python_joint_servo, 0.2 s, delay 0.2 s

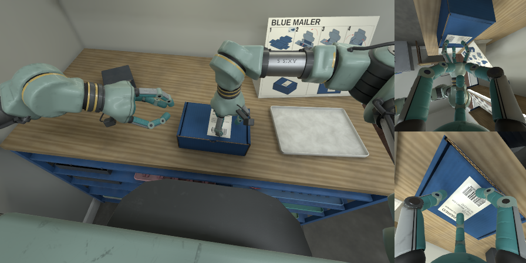R joints 90 17 -96 104 -132 106 135, 471 -36 959, 10 -7 -99, -15 99 -9, 62, tips 0 -38 147, 37 20 147, -33 19 146. L joints 48 68 -46 142 -118 55 104, 404 135 1078, 41 -74 -53, 74 61 -28, 22, tips 0 19 146, 17 -10 146, -17 -9 147. Torso joints 406. Base. Head 7 55. Camera 97 11 1429, 57 7 -82, 13 -99 0
right.servo_j([1.565, 0.296, -1.676, 1.811, -2.299, 1.858, 2.354])
right.gripper.move(0.062)
right.move_thumb(0.000, -0.038, 0.147)
right.move_index(0.037, 0.020, 0.147)
right.move_middle(-0.033, 0.019, 0.146)
left.servo_j([0.840, 1.183, -0.798, 2.480, -2.064, 0.954, 1.809])
left.gripper.move(0.022)
left.move_thumb(0.000, 0.019, 0.146)
left.move_index(0.017, -0.010, 0.146)
left.move_middle(-0.017, -0.009, 0.147)
torso.move(0.406)
base.move(0.000, 0.000, 0.000)
head.move(0.128, 0.959)

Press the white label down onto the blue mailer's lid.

right.servo_j([1.689, 0.463, -1.647, 1.891, -2.210, 1.913, 2.226])
right.gripper.move(0.060)
right.move_index(0.033, 0.019, 0.147)
right.move_middle(-0.033, 0.019, 0.147)
left.servo_j([0.841, 1.181, -0.798, 2.481, -2.067, 0.957, 1.811])
left.gripper.move(0.023)
left.move_thumb(0.000, 0.019, 0.147)
left.move_index(0.016, -0.010, 0.147)
left.move_middle(-0.016, -0.009, 0.147)
head.move(0.130, 0.958)
